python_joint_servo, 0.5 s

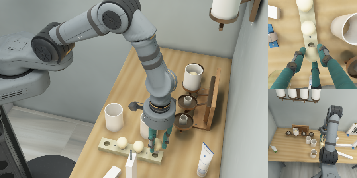R joints 32 13 47 109 -7 27 -51, 442 -342 83, 0 0 -100, 4 100 0, 37. Torso joints 800. Camera 120 -940 1010, 26 67 -70, 93 -37 0
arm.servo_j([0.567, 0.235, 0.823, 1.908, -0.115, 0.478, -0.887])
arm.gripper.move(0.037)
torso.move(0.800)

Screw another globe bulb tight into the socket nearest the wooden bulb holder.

arm.servo_j([0.636, -0.024, 0.711, 1.766, -0.208, 0.777, -1.786])
arm.gripper.move(0.034)
